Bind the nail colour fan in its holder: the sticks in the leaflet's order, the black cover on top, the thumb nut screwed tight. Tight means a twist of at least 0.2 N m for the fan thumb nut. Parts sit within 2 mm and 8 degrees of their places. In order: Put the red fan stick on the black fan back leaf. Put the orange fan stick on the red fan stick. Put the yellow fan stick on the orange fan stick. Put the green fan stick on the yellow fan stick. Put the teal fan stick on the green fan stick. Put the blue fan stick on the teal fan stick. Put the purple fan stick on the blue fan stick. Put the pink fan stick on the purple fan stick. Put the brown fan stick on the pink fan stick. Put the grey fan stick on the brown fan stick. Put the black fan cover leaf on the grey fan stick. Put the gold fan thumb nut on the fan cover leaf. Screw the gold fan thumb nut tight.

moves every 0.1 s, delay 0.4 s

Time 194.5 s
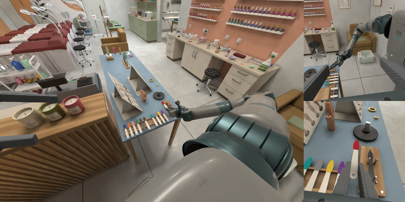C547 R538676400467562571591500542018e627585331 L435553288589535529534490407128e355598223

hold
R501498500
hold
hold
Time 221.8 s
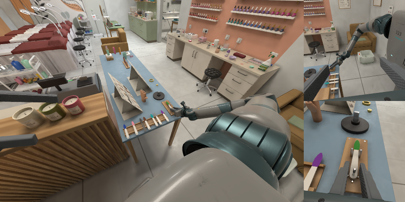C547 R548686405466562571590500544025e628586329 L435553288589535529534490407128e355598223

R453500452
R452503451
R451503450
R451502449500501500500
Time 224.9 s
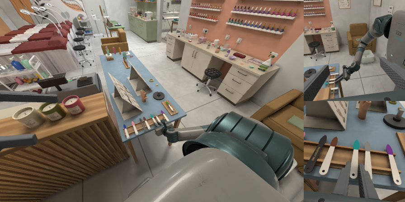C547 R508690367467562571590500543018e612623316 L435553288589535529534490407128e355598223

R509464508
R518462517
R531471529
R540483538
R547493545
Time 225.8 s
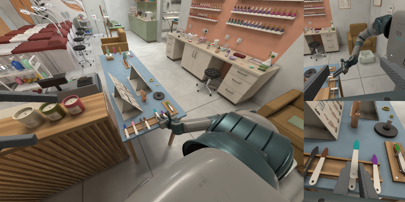C547 R519677377466562571590500543018e622603325 L435553288589535529534490407128e355598223

R548499545
R540504536
R528508526
R517508514
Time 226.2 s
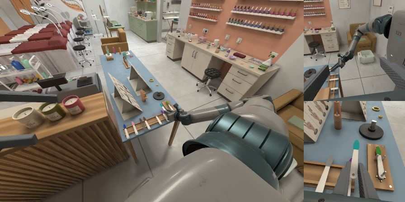C547 R535677393466562571590501543018e627586330 L435553288589535529534490407128e355598223

R508505506
hold
hold
hold
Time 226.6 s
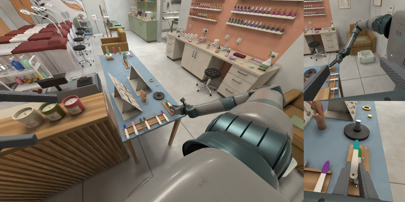C547 R547678404466562570590501543018e628580331 L435553288589535529534490407128e355598223

R500499498
R500499498501500500500
R500502497
R500505498
R500509498
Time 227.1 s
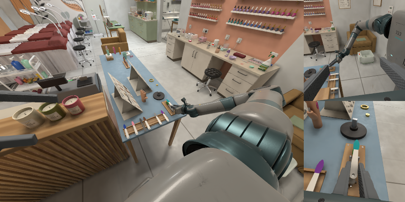C547 R548679406467562571590500543018e628580331 L435553288589535529534490407128e355598223

R500512498
R500515498
R500516499500500500515
R500512499500500500507
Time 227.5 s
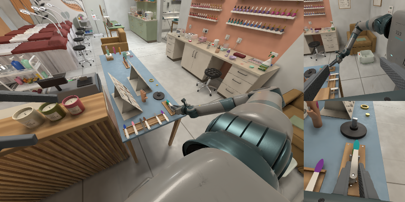C547 R548681405466562571590500543018e628583330 L435553288589535529534490407128e355598223

R500506499
hold
hold
hold
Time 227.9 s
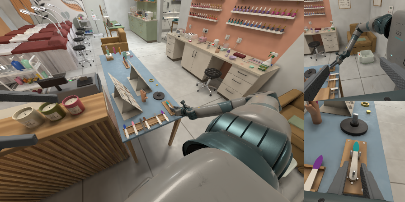C547 R548686405466562571590500543025e627588328 L435553288589535529534490407128e355598223

R500485499
R498473497
R485468488
R470474477
R456485467
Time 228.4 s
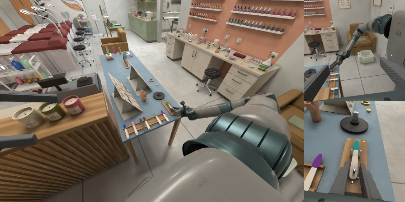C547 R548687405466562571590500543025e627588329 L435553288589535529534490407128e355598223

R448494461
R444499458
R442501457501500501500e479560485
R441501457e474563484
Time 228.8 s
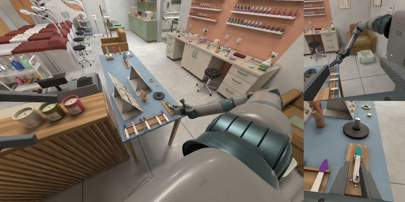C547 R542678401467562571590500543025e627584331 L435553288589535529534490407128e355598223

R441501458e469564483
R441501457
R441500457
R441500457
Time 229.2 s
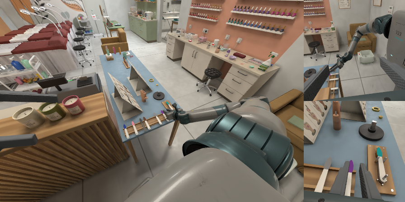C547 R524678388467562571591500542025e621602327 L435553288589535529534490407128e355598223

R441500458
R442500457
R442500457
R441499458
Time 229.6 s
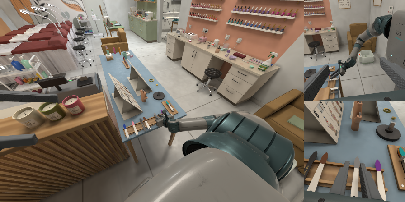C547 R506679375467561572591500542025e609622321 L435552288589535529534490407128e355598223

R441500459
R440500460
R440500460501499500500
R441498460
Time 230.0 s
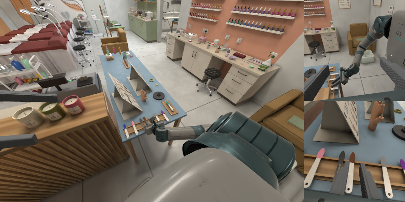C547 R487679361466561572591500542025e592638315 L435552288589535529534490407128e355598223

R444497462
R456503469
R470511478
R484511488
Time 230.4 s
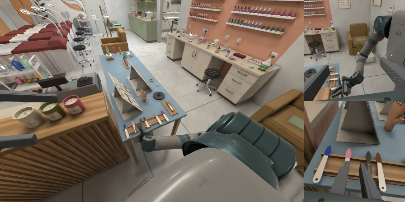C547 R467680349466561572590500543025e572650307 L435552288589535529534490407128e355598224

hold
hold
hold
hold
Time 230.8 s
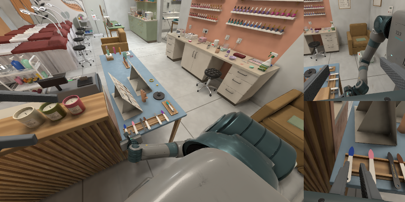C546 R454681339466561572590499543025e559655301 L435553288589535529534490407128e356598224

R501500500
hold
R500504501
R499510503
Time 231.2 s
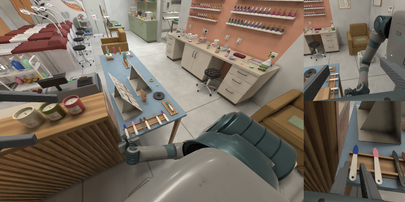C547 R452683339466561572590500543025e559655301 L435552288589535529534490407128e356598224

R499516504
R500517504
R500515502
hold
hold
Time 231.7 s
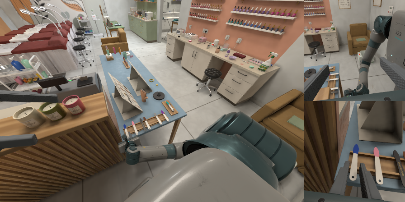C547 R452685340466561572590500543025e559655301 L435552288589535529534490407128e356598224

hold
R501500499500500501489
hold
hold
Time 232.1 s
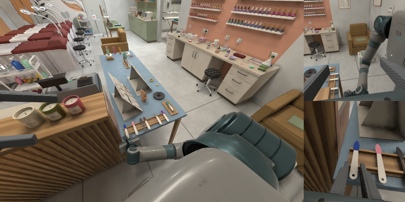C547 R452689340466561572590500543025e559655301 L435552288589535529534490407128e356598224

hold
R501499500500500500494
hold
hold
